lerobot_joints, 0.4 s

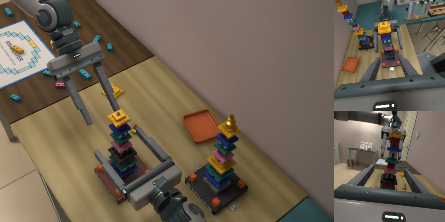R joints 64 62 -98 114 15 32 -136, 496 -100 899, 13 99 0, 99 -13 0, 107. L joints 105 35 -114 117 121 -31 143, 506 -24 942, -9 -70 -71, -99 12 0, 65. Torso joints 636. Camera 170 -571 1674, 47 46 -75, 71 -70 2
{"right_j1.pos": 63.9, "right_j2.pos": 61.6, "right_j3.pos": -98.5, "right_j4.pos": 114.1, "right_j5.pos": 14.6, "right_j6.pos": 32.5, "right_j7.pos": -135.6, "right_grip.pos": 83, "left_j1.pos": 105.2, "left_j2.pos": 35.3, "left_j3.pos": -114.1, "left_j4.pos": 116.9, "left_j5.pos": 121.1, "left_j6.pos": -30.6, "left_j7.pos": 142.9, "left_grip.pos": 51, "t1.pos": 635.8}

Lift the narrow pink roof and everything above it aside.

{"right_j1.pos": 64.3, "right_j2.pos": 61.5, "right_j3.pos": -98.8, "right_j4.pos": 113.4, "right_j5.pos": 14.1, "right_j6.pos": 33.4, "right_j7.pos": -135.0, "right_grip.pos": 83, "left_j1.pos": 106.2, "left_j2.pos": 29.0, "left_j3.pos": -115.4, "left_j4.pos": 116.0, "left_j5.pos": 118.6, "left_j6.pos": -26.4, "left_j7.pos": 148.8, "left_grip.pos": 51, "t1.pos": 635.8}
